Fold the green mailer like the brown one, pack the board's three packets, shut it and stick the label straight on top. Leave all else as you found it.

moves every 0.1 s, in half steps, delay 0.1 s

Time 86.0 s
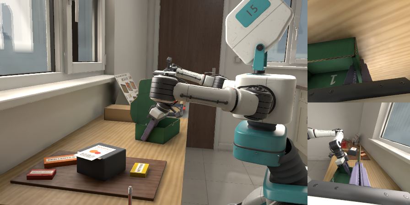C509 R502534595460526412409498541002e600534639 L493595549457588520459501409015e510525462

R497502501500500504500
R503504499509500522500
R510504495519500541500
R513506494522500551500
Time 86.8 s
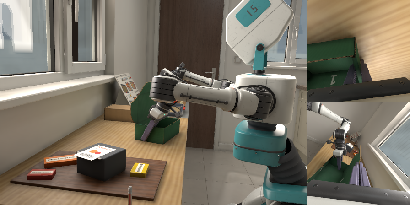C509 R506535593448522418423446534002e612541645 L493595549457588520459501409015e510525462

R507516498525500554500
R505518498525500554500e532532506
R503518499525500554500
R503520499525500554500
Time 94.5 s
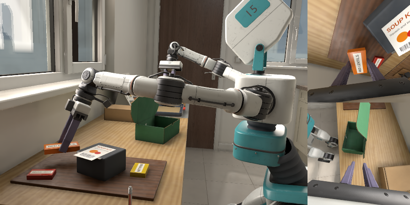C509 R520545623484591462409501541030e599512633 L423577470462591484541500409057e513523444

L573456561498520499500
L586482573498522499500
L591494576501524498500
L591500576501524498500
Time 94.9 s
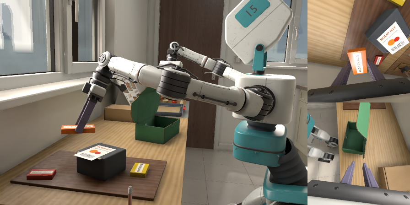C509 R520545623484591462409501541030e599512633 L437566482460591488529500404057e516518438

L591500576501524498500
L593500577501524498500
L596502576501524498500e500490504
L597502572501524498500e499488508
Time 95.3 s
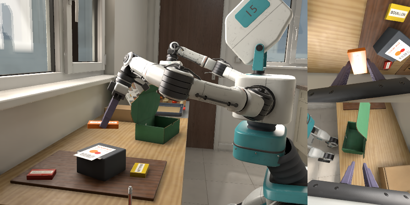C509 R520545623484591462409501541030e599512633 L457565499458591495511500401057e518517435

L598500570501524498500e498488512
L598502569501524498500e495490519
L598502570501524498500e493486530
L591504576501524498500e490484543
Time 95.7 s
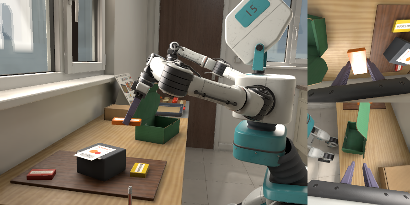C509 R520545623484591462409501541030e599512633 L478565514458591503493500400057e517515438

L582504584501524498500e487484557
L569508596501526498500e485486574
L553512605501526498500
L543514608501522498500
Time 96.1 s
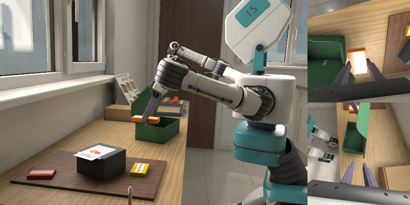C509 R520545623484591462409501541030e599512633 L496566532460591510474500403057e515511451

R500500500 L537516608502520501500
L528522598502516501500
L518524584
L510516548502504501500
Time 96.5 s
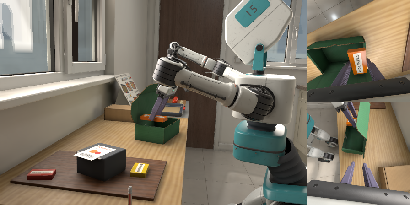C509 R520545623484591462409501541030e599512633 L504570555463591516461500408057e513511471

L503506516
hold
hold
hold
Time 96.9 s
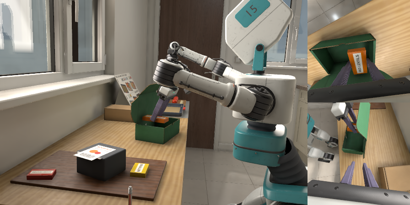C509 R520545623484591462409501541030e599512633 L505573561463591517459500409057e513512476

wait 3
L501498498
hold
L500498500
hold
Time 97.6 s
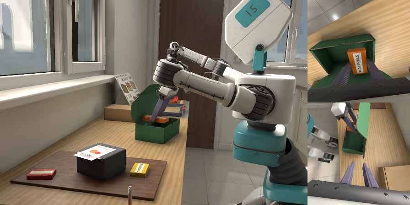C509 R520545623484591462409501541030e599512633 L505572561463591517459500409057e513512476

L496520500
L489558502500498500500
L488584504
L494588504
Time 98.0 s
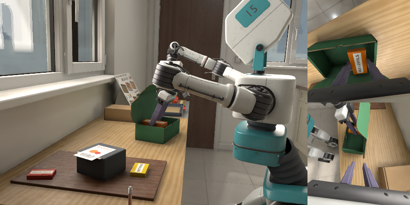C509 R520545623484591462409501541030e599512633 L504581561463591516460500408057e513515476

L499570502
L501544498
L503520499500500500511
L500506500
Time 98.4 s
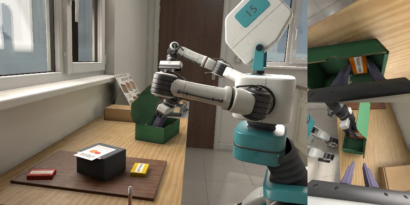C509 R520545623484591462409501541030e599512633 L503594561463591517460500408057e511523478

hold
L500500500
hold
hold
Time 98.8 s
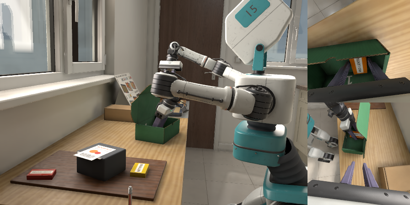C509 R520545623484591462409501541030e599512633 L503594561462591517460500408068e511523478

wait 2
L505458498e505472498
L513418494
L515400493
L510408485
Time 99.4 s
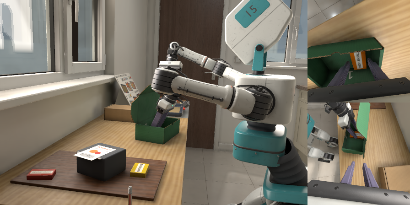C509 R520545623484591462409501541030e599512633 L505585561462591517460500408068e512518477

L494428453499496497500
L479450418498494495500
L466470396498494495500
L461482385498492495535
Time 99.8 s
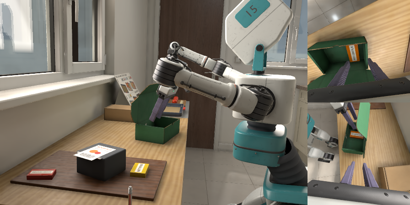C509 R520545623484591462409501541030e599512633 L504569551464592515462500407068e513511467

L463490382498490495500
L468492379496492494500e523510393
L479496379496492494500
L486500377498492495500
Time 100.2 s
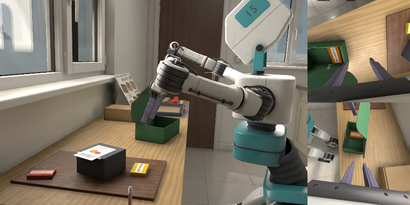C509 R520545623484591462409501541030e599512633 L496566525466593512467501405093e516514442

L493504376498490495500
L497504377498490495500
L497506377498492495500
L497506375496492494500
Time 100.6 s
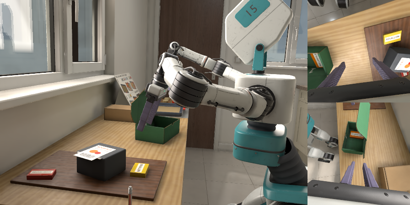C509 R520545623484591462409501541030e599512633 L494567498469595510474501404103e526521420

L497508375496490494500
L498508378498490495500
L498520384498492495500
L499534399496492494500
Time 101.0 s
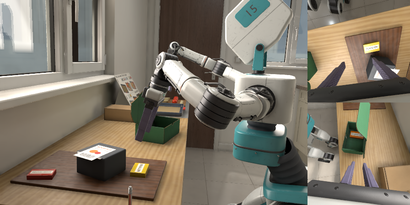C509 R520545623484591462409501541030e599512633 L493568471472596507480501402103e542530403

L498558437498492495500
L499572474497492497500
L501550492
hold
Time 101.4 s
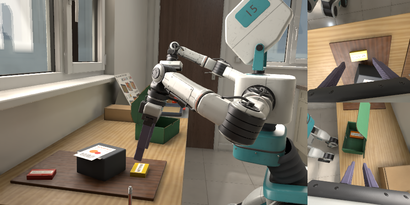C509 R520545623484591462409501541030e599512633 L493580457476597504485500401103e553535396

hold
hold
hold
hold
L496520500
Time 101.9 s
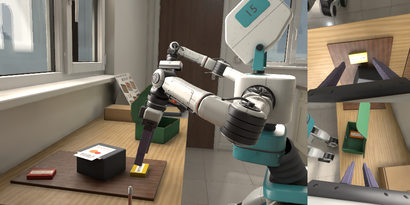C509 R520545623484591462409501541030e599512633 L493582456476597503486500401103e553535396

L493540502
L496546500
L498540499500500500495e507508498
L500528500e507508498
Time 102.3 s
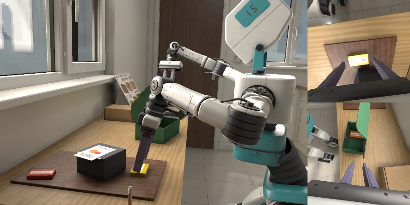C509 R520545623484591462409501541030e599512633 L492588457476597503486500401103e554536396

L500516500e504504500
L500508500e504502500
L500504500500500500495
L500500500
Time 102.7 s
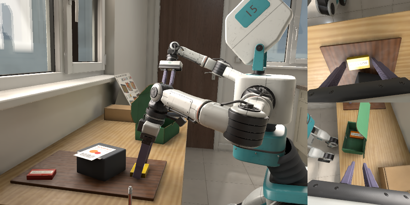C509 R520545623484591462409501541030e599512633 L492593456476597503486500401098e554537395

L500498500500500500495
L500500500
L500502500500500500495
hold
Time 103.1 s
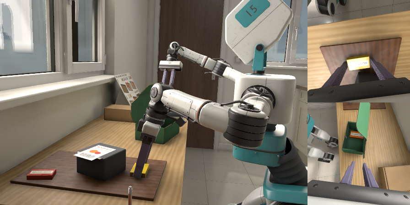C509 R520545623484591462409501541030e599512633 L492593457476597503486500401088e554537395

L500500500500500500495
hold
L500500500500500500495
hold
hold
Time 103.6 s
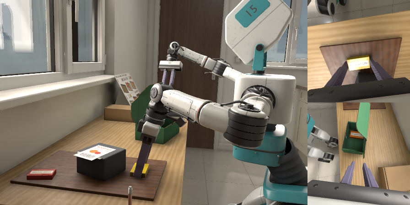C509 R520545623484591462409501541030e599512633 L492593457476597503486500401079e554537395

hold
L500458500500500500505
L500416500
L502396507
L501398520500502500500
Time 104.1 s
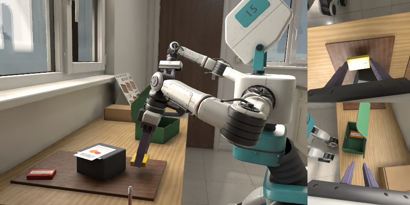C509 R520545623484591462409501541030e599512633 L492581457476597504486500401079e553536396

L501420554500504500500
L501450588500506500500
L503476608498508499500
L503492612500510500500e431458564
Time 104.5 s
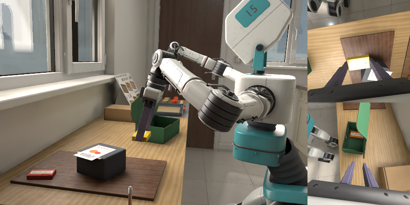C509 R520545623484591462409501541030e599512633 L493566470476597504482500402079e541530403

L502500614502510501500e438458569
L502500614502508501500e443460573
L502500614503508499500e447464580
L502498614502510501500
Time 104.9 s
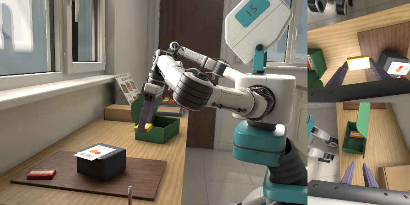C509 R520545623484591462409501541030e599512633 L493566495476597505476499403079e527520419

L505498613502510501500
L508500612502508501500
L514504612502508501500
L518506611502510501500
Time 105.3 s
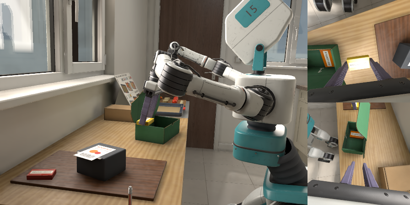C509 R520545623484591462409501541030e599512633 L495566520477597507470499405079e517514439

L525508610502510501500e483486596
L530510609502508501500e492484597
L531514605502508501500
L530518603502508501500
